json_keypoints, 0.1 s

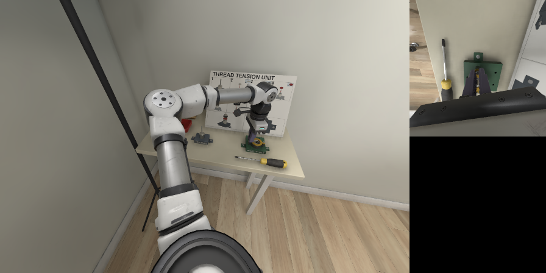R 730 -205 55, 0 0 -100, 99 10 0, 8. Base. Head 1 42. Camera 253 2 496, 74 2 -67, 2 -100 0
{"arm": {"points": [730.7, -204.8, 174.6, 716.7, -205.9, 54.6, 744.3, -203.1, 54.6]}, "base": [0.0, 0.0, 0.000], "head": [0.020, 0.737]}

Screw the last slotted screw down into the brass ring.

{"arm": {"points": [730.8, -204.8, 174.6, 720.5, -205.1, 54.6, 740.7, -203.8, 54.6]}, "base": [0.1, 0.1, 0.000]}
